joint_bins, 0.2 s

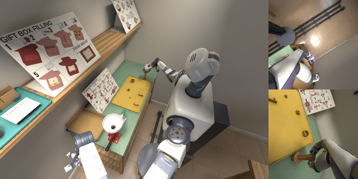R joints 15 48 29 42 69 -63 -100, 457 -737 929, 20 -33 -92, 86 51 1, 24, tips 15 26 124, 24 66 125, 7 65 125, -10 40 66, -21 39 59. L joints 71 75 -74 111 69 -84 -137, 530 431 1139, 78 18 -60, 62 -3 79, 43, tips 16 -18 125, 24 -75 125, 6 -75 125, -10 -40 66, -21 -39 59. Torso joints 867. Base. Camera 196 510 1891, 21 -67 -72, -93 -36 6

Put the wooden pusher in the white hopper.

125 129 129 134 128 126 133 21 128 131 127 128 126 128 128 127 128 128 128 127 128 128 127 128 128 128 128 128 128 128 113 128 128 128 128 128 128 128 128 128 128 128 128 128 128 128 128 128 128 128
